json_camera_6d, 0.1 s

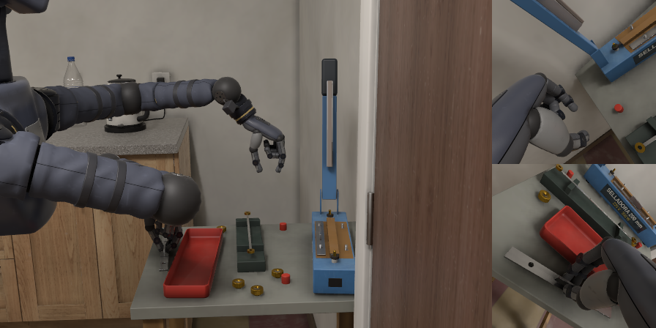R -189 188 1356, 6 97 25, 99 -9 8, 0, tips 15 39 124, 24 54 125, 6 54 125, -10 43 56, -22 42 51. L 59 9 1505, 3 97 24, -99 0 11, 19, tips 15 -23 125, 15 -70 126, 6 -43 74, -10 -41 66, -22 -39 59. Base. Camera 525, -2 -97 -24
{"right": {"position": [-0.189, 0.188, 1.356], "rotation": [-0.103, -0.240, 0.965, 0.993, -0.087, 0.085], "gripper": 0.000, "thumb": [0.015, 0.039, 0.124], "index": [0.024, 0.054, 0.125], "middle": [0.006, 0.054, 0.125], "ring": [-0.010, 0.043, 0.056], "little": [-0.022, 0.042, 0.051]}, "left": {"position": [0.059, 0.009, 1.505], "rotation": [-0.102, 0.242, -0.965, -0.994, 0.002, 0.105], "gripper": 0.019, "thumb": [0.015, -0.023, 0.125], "index": [0.015, -0.070, 0.126], "middle": [0.006, -0.043, 0.074], "ring": [-0.010, -0.041, 0.066], "little": [-0.022, -0.039, 0.059]}, "base": [0.000, 0.000, 0.000]}

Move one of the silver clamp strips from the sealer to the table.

{"right": {"position": [-0.189, 0.188, 1.356], "rotation": [-0.103, -0.240, 0.965, 0.993, -0.086, 0.085], "gripper": 0.003, "thumb": [0.015, 0.037, 0.124], "index": [0.024, 0.056, 0.125], "middle": [0.006, 0.056, 0.125], "ring": [-0.010, 0.041, 0.056], "little": [-0.022, 0.042, 0.051]}, "left": {"position": [0.059, 0.008, 1.505], "rotation": [-0.102, 0.242, -0.965, -0.994, 0.002, 0.105], "gripper": 0.019, "thumb": [0.015, -0.023, 0.125], "index": [0.015, -0.070, 0.126], "middle": [0.006, -0.043, 0.074], "ring": [-0.010, -0.041, 0.065], "little": [-0.021, -0.039, 0.059]}, "base": [0.000, 0.000, 0.000]}
